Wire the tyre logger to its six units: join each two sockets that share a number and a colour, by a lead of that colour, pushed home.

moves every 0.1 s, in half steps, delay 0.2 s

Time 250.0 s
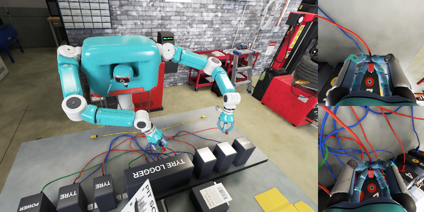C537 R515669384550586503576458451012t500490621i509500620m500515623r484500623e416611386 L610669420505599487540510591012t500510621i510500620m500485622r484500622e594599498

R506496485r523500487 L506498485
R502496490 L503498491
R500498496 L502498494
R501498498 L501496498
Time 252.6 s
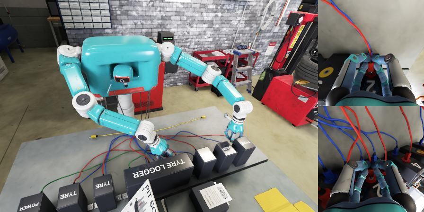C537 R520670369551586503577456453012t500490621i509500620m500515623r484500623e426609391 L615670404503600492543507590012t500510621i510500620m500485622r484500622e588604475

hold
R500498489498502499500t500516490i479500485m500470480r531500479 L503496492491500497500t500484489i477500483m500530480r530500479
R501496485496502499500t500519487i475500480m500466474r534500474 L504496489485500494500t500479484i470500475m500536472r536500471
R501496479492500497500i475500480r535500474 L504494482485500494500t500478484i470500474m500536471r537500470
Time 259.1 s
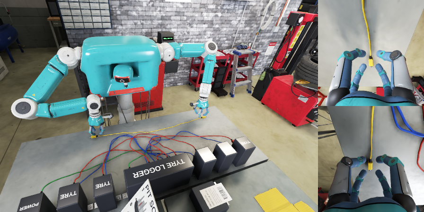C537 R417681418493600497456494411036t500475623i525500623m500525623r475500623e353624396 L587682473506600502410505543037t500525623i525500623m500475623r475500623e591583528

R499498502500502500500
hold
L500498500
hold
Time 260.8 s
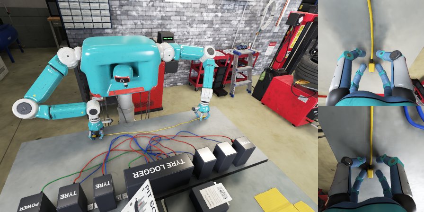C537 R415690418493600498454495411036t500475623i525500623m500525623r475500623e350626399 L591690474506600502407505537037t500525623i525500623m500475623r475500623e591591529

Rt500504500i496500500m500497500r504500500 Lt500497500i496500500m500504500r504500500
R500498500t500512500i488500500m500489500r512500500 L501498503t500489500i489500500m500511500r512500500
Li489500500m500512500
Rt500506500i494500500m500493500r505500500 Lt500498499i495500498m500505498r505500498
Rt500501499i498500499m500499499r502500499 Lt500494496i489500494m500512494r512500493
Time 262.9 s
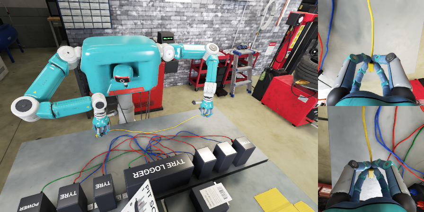C537 R430671406493600494497494400011t500491621i510500621m500516622r485500623e365615385 L590672458509600500431506572013t500512620i509500619m500485622r484500622e593584523

R553492471500464500500 L487490455499536497500
R553492471499464502500 L487490455499536497500
R555492471498462499500 L487492455499536497500
R555492471498462499500 L487492455499536497500
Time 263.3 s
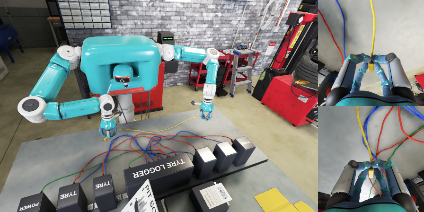C537 R442670399495600492524493403011t500491621i510500621m500516622r485500623e375611381 L587670447510599497454507589013t500512620i509500619m500485622r484500622e594591517

R555492471498464499500 L487492455498538499500
R555490471498464499500 L487492455500538500500
R555492471498462499500 L487492455501536498500
R555492471498462499500 L485492454499536497500
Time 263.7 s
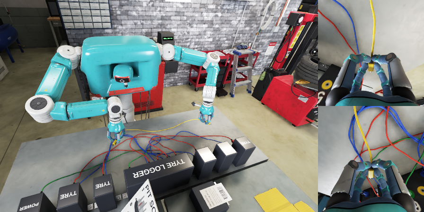C537 R454668393497599489550492414011t500491621i510500621m500516622r485500623e386608379 L584669437509599494480508598013t500512620i509500619m500485622r484500622e594596511

R553492471498464499500 L485492454498536499500
R553492471498464499500 L489492455498536499500
R554492469498462499500 L489494453498536499500
R555494467498462499500 L491496450498538499500
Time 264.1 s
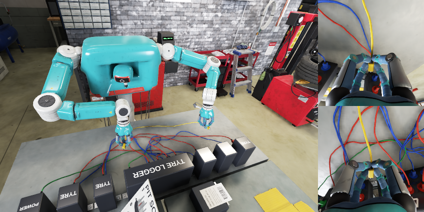C537 R466667386501599488571491431011t500491621i510500621m500516622r485500623e395605378 L581667427508599491507509599013t500512620i509500619m500485622r484500622e594600503

R552500462498464499500 L495498445498536499500
R543508454498470499500 L502506443499530497500
R531512450498478499500e530494505 L509512446499522497500
R521510454498486499500 L513510454498512499500
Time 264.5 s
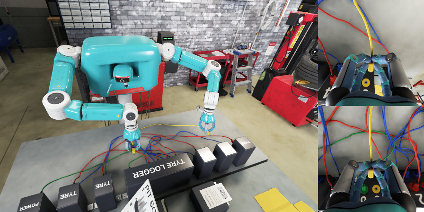C537 R478667378504599487587490452011t500491621i510500621m500516622r485500623e404602379 L580667415506599488534510594013t500512620i509500619m500485622r484500622e592603494

R513506464 L513506464498506499500
R509502476 L509500476
R506498483 L506496483
R503496491 L503498491
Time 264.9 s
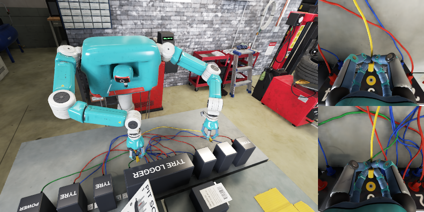C537 R482670368505599487591490460011t500491621i510500621m500516622r485500623e409601380 L583670406505599487542510590013t500512620i509500619m500485622r484500622e590606485

R502496494500498500500 L502498494
hold
L500496500
L500496500
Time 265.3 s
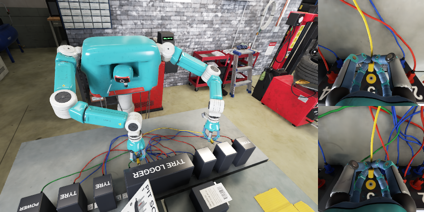C537 R483670366505599487591490461011t500491621i510500621m500516622r485500623e410601380 L583670403505599487542510590013t500512620i509500619m500485622r484500622e589606483

hold
hold
hold
R505496487502500501500 L505498487500498500500
R512496473504500501500 L510498472498496499500
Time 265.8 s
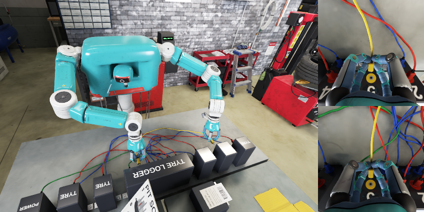C537 R483670366505599487591490461011t500491621i510500621m500516622r485500623e410601380 L584670403505599487542510590013t500512620i509500619m500485622r484500622e589606482

R514498467506500502500 L512500466498494499500
R512498473 L511500470498496499500
R507496481502500501500 L508496479498498499500
R504496489 L504496489
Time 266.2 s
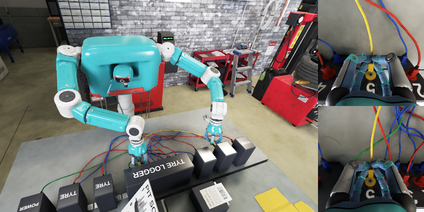C537 R486670360504599490592493460011t500491621i510500621m500516622r485500623e414601382 L586670397506599486539511591013t500512620i509500619m500485622r484500622e588607478

R503498491 L505496491
R503498491 L503498491
R502496490 L503498491t500492496
R502496488 L503498491
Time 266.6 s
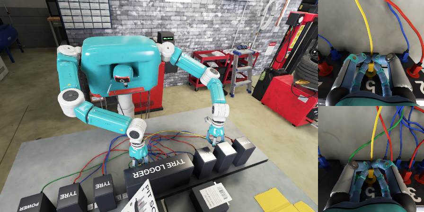C537 R487670358504600491592493460011t500491621i510500621m500516622r485500623e417601383 L587670394506599486539511592013t500512620i509500619m500485622r484500622e586608475

hold
R503498491 L503496492
R503498492
hold
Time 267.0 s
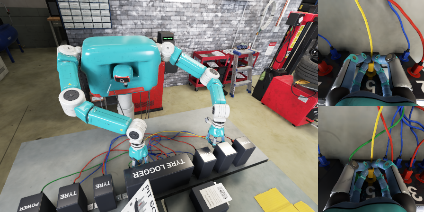C537 R487669357503600491592493460011t500491621i510500621m500515622r485500623e418601383 L587670394506599486539511592013t500512620i509500619m500485622r484500622e586608474

R503498492498500499500t500512492i481500487m500477486r525500485 L503496492t500489493i484500489m500524485r525500485
R503496491492500497500t500514491i478500485m500475484r527500483 L504496489496500499500t500479485i472500477m500535471r536500471
R503496486485500494500m500474484r527500482 L506494485t500474479i467500467m500540461r541500460
R505496481485500494500m500474483 L508494479492500497500m500541460r542500460
R505494474489500496500 L510492474491500497500i468500468
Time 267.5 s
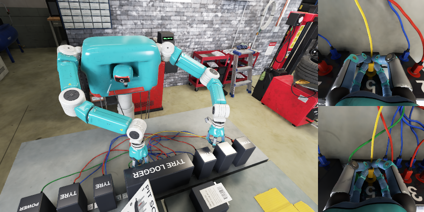C537 R487669357504599489591492460010t500492621i510500621m500515622r485500623e417601383 L587670394506599486539511592012t500511620i508500618m500485622r484500622e586608473

R506494472 L510492474r542500459
Rm500474484r527500483 L508492477494498500500
R506496479t500513492m500475484r526500483
hold
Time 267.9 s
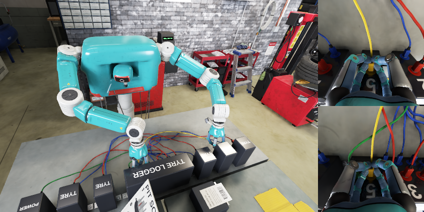C537 R487669356506598483591488461010t500492620i510500621m500515622r485500623e416601382 L587670393507598483539512591011t500510619i507500618m500485622r485500622e585608473

Ri479500486 L508492477494500498500
hold
R505496481t500512492i480500487m500476485r525500484 L508492479
R502496488 L505494487
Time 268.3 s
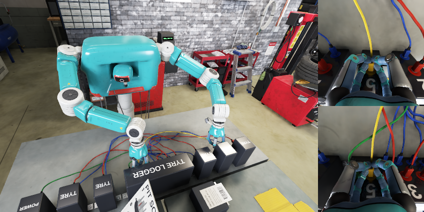C537 R487669356506598483591488461010t500492621i510500621m500515622r485500623e417601383 L587670393507598483539513591011t500510619i507500618m500485622r485500622e585608473

R501496498 L501496498
R499496502 L499498502
R499496504 L499498504e505494508
L498498506
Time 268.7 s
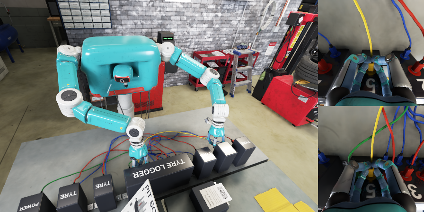C537 R487669356506598483591487461010t500492620i510500621m500516623r485500623e416601382 L587670393508598482539514591011t500510619i507500618m500485622r485500622e586608475

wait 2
Rt500512492i479500486m500475484r526500483
hold
R500496504
hold
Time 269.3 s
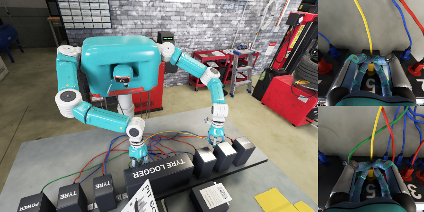C537 R487669356507598482591487461010t500492620i510500621m500516623r485500623e415601382 L587670393508598481539515591011t500510619i507500618m500485622r485500622e587607476

hold
Rt500510494i482500488m500477486r523500485 L499498504t500478483i471500473m500538464r539500464
Rt500500499i494500496m500489494r511500493 Lt500491494i486500490m500524483r524500483
R501496503t500488502i509500501m500504499r496500499 Lt500508502i508500503m500500498r501500498
Rt500484503i515500502m500509500r491500500 Lt500515504i517500505m500490501r491500501
Rt500483503i516500503m500510501r490500500 Lt500516504i520500505m500489501r490500501
Rt500492501r491500500 Li516500504m500489502r490500501
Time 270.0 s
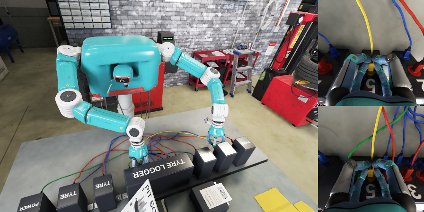C537 R487669356507598482591487461018t500486621i512500620m500517622r482500623e415601382 L587670393508598481539515591016t500513620i510500619m500484622r483500622e587607476

Ri504500501m500503501r496500500 L500496500t500503501i506500502m500495501r495500501
Rr499500500 Lt500499500m500499500r499500500
Rr501500501 Li498500500m500501500r501500500
R497496501 L499496502
R497496503 L499494504m500501500
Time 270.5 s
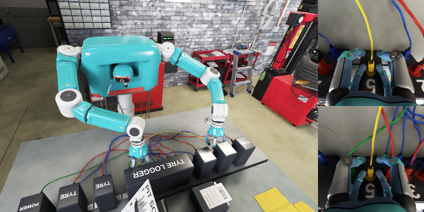C537 R487669356507598482591487461037t500475623i525500623m500525623r474500623e415601382 L587670393508598481539515591038t500525624i526500624m500474623r474500623e587608476

R498492506r501500500 L498492506
R496482511e494486493 L495482513
R492464521 L492464521
R484448537 L486450538
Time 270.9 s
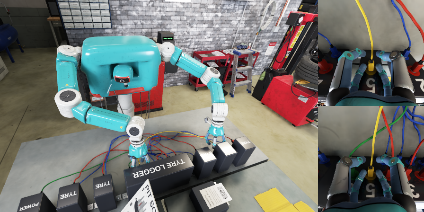C537 R487668357507598482591487461037t500475623i525500623m500525623r475500624e415601382 L587670394508598481539515591036t500525623i525500624m500475623r475500623e587607476

R478442560 L478444560
R477454556 L479454558
R488476532 L488476532
hold
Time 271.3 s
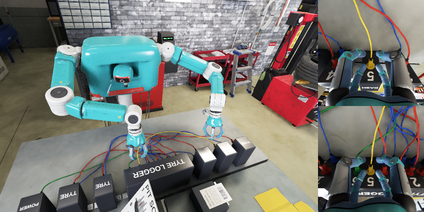C537 R483659366507598482591486461037t500475623i525500623m500525623r475500624e409596379 L584660403508598481539515591036t500525623i525500623m500475623r475500623e591602484

hold
hold
L499496504
R496494505t500496500i504500500m500504500r496500500 L497496508t500504500i504500500m500496500r497500500
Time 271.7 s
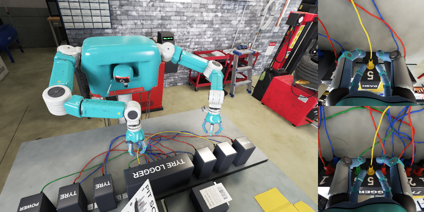C537 R483657368507598482591487461037t500475623i525500623m500525623r475500624e408594378 L583659405508598481539515591036t500525623i525500623m500475623r475500623e592600487

R486490520t500488500i512500500m500512500r487500500 L497490526t500512500i512500500m500488500r488500500
R471482543t500480500i520500500m500520500r479500500 L494482551t500520500i520500500m500480500r480500500
R454474568t500475500i526500500m500526500r474500500 L491472582t500525500i526500500m500475500r475500500
R444468582t500479500i522500499m500522499r478500499e459486489 L487468598t500521500i523500500m500478500r478500500
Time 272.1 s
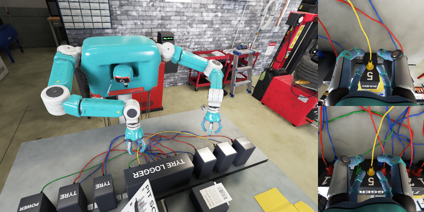C537 R481656371507598482591487461051t500467623i531500624m500532624r469500624e407594377 L583657408508598481539515591050t500532624i531500624m500469623r469500623e593600489

R450472571m500514499r486500499e467486492 L489472588t500513499i515500499
R464480553500500500500i507500499 L492480563
R477488532 L497488537r497500499
R489492519 L498492523
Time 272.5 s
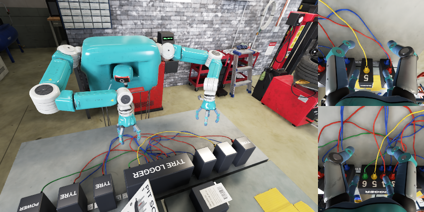C537 R471651386507598482591486461098t500444623i555500623m500555623r445500623e399592375 L580652426508598480539515591097t500556623i555500624m500446624r445500624e595590505

R495494509
L500496504
R499498502 L499498502
hold
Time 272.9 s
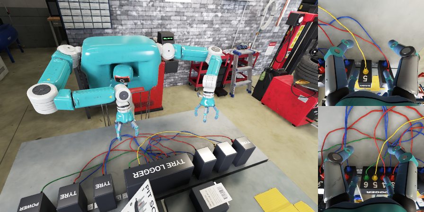C537 R468650389507598482591486461100t500443623i556500623m500556623r444500623e397591375 L580651430508598480539515591099t500557623i557500623m500444624r444500623e595585510

hold
hold
hold
hold
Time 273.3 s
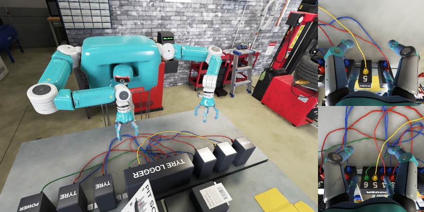C537 R468650389507598482591486461100t500443623i556500623m500556623r444500623e397592375 L580651431508598481539515591099t500557623i557500623m500444624r443500623e595585510

hold
hold
hold
hold
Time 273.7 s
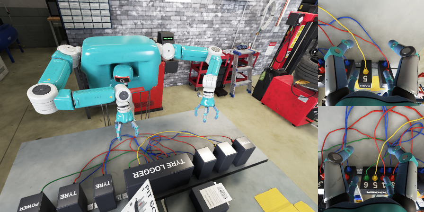C537 R468650389507598482591486461100t500443623i556500623m500556623r444500623e397592375 L580651431508598481539515591099t500557623i557500623m500444624r443500623e595585510

done
